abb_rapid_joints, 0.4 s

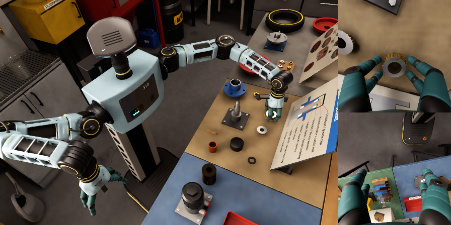R joints 25 123 -3 124 -52 92 116, 318 -352 256, 0 0 -100, 0 100 0, 112, tips 19 -66 131, 19 66 131, -19 66 131, -19 -66 131. L joints 87 62 -96 72 -89 81 132, 524 444 22, 0 0 -100, -54 84 0, 54, tips 19 35 131, 19 -35 131, -19 -35 131, -19 35 131. Torso joints 693. Base. Camera 736 -374 951, -51 42 -75, 74 66 -13
T_ROB_R: MoveAbsJ [24.7,123.1,-3.1,123.8,-51.5,92.1,116.2], vmax, fine, tool0;
T_ROB_R: g_MoveTo 111.7;
T_ROB_R: Set_thumb [18.6,-65.9,131.2];
T_ROB_R: Set_index [18.6,65.7,131.2];
T_ROB_R: Set_middle [-18.6,65.7,131.2];
T_ROB_R: Set_ring [-18.6,-65.7,131.2];
T_ROB_L: MoveAbsJ [86.8,62.3,-96.1,71.9,-88.7,81.2,132.3], vmax, fine, tool0;
T_ROB_L: g_MoveTo 53.7;
T_ROB_L: Set_thumb [18.6,34.6,131.5];
T_ROB_L: Set_index [18.6,-35.3,131.5];
T_ROB_L: Set_middle [-18.6,-35.0,131.4];
T_ROB_L: Set_ring [-18.6,35.2,131.4];
Set_torso [693.1];
Set_base [0.0,0.0,0.0];

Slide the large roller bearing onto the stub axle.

T_ROB_L: MoveAbsJ [86.0,62.0,-96.2,71.6,-88.8,80.2,132.3], vmax, fine, tool0;
T_ROB_L: g_MoveTo 23.6;
T_ROB_L: Set_thumb [18.6,17.7,128.2];
T_ROB_L: Set_index [18.6,-12.9,126.7];
T_ROB_L: Set_middle [-18.6,-12.0,126.6];
T_ROB_L: Set_ring [-18.6,12.6,126.6];
Set_base [-0.1,0.1,0.0];
